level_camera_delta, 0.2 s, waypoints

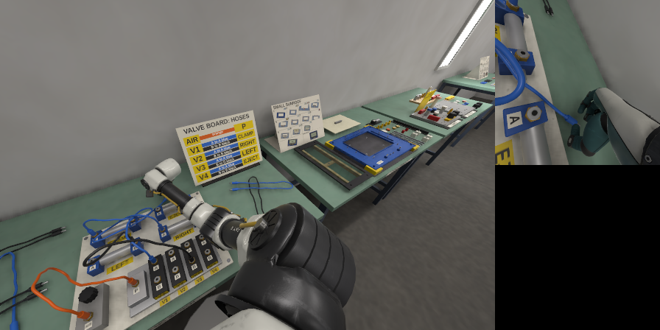R -385 637 506, 8 99 7, -95 6 32, 12, tips 17 28 106, 17 67 108, 6 43 74, -10 40 66, -21 39 59. Base. Head -64 40. Camera 662, 0 65 76, 100 -1 0

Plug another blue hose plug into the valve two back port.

R499500493498491499499t500500500i500501499m500500499r500500500l500500500 B500500500
